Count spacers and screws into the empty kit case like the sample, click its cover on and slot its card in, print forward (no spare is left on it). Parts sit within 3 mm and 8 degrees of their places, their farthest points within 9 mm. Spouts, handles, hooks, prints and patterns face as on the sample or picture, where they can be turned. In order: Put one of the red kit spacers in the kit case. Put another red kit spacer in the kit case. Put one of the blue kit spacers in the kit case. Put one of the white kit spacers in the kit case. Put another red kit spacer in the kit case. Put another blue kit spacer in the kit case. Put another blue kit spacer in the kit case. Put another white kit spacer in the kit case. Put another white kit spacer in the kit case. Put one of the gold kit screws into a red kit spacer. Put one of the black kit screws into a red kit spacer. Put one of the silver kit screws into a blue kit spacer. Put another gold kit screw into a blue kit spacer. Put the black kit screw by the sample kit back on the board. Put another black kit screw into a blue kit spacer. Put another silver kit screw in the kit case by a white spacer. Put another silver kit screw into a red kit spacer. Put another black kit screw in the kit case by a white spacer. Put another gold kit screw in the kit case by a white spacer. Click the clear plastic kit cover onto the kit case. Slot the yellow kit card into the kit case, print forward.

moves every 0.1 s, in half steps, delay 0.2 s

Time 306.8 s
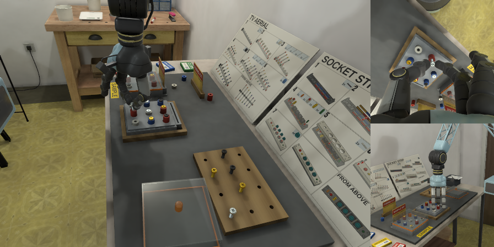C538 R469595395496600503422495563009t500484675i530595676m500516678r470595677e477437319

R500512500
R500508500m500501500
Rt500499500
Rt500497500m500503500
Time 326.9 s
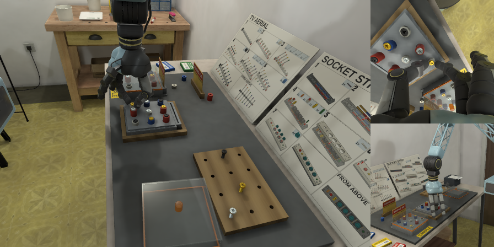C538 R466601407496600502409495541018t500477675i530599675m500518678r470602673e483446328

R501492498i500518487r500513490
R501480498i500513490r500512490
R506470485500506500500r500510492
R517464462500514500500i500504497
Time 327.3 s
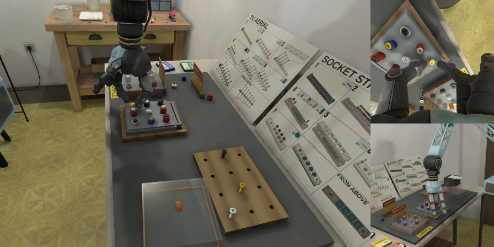C538 R466599406496600502409495540024t500475676i530621661m500522678r470618662e482445327

R525468441500524500500
R528478431499532502500i500501499
R531488430499534502500
R532494428500536500500
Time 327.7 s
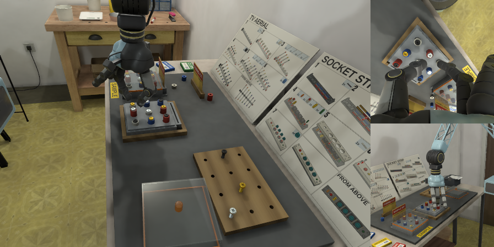C538 R471592395496600503417495555024t500475676i530623658m500522678r470625657e478436316

R533496427500536500500i500502498
R533498427498536499500
R533500427497536501500
R532500428499536502500i500503497
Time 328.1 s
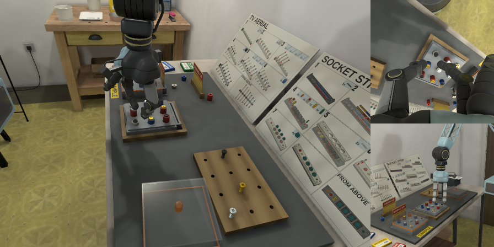C538 R478591379497600504435495576024t500475676i530623659m500522678r470625657e472430307

R530500427500536500500e484484459
R532500428498536499500
R532500428498536499500
R532498428500536500500
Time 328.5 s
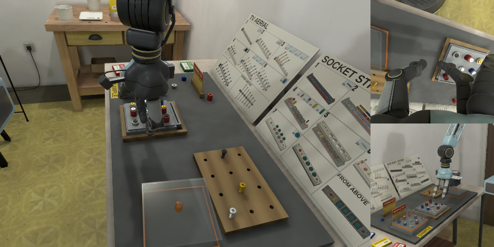C538 R485591363498600505459495591024t500475676i530623659m500522678r470625657e469426298

R531500426500536500500
R533500427498536499500
R532500428497536501500
R532500428499536502500
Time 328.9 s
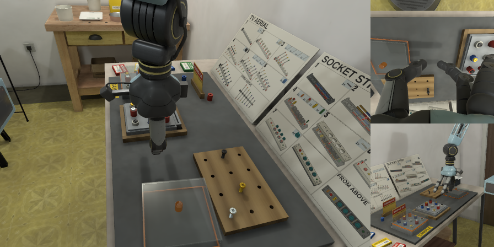C538 R492591348499600505485495599024t500475676i530622659m500522678r470625657e465423291

R532500428500536500500
R529500429498536499500
R528502435498532499500
R526502443498528499500
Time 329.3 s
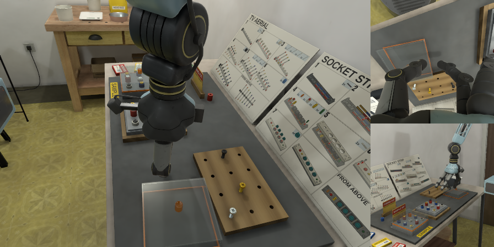C538 R499591332500600505513495599024t500475676i530622659m500522678r470625657e462422284

R522502450500522500500
R517502459500516500500
R515502465498510499500
R513502473498506499500
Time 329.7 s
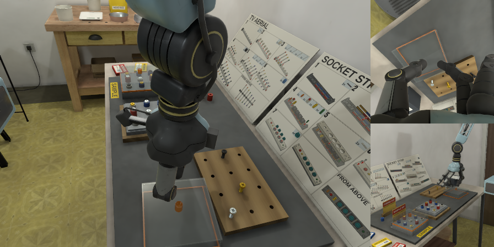C538 R504592321501600505530495595024t500475676i530622659m500522678r470625657e461422279

R508504482
R504504489
R503502495
hold
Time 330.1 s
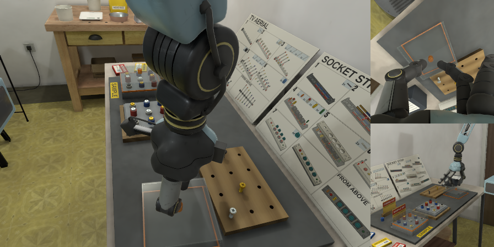C538 R506593316502600505533495594024t500475676i530622659m500522678r470625657e462422278

hold
R500508500
R500518500
R500522500
R500520500
